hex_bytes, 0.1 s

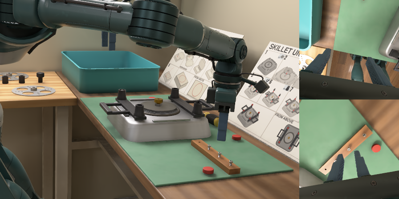R 199 359 1075, 0 100 -1, -19 -1 -98, 25. L -132 230 1602, 1 100 0, 36 -1 -93, 80. Base. Camera 1241, 1 25 97, 100 -6 0

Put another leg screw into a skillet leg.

800803836800800800C65800800800800800800455800800800
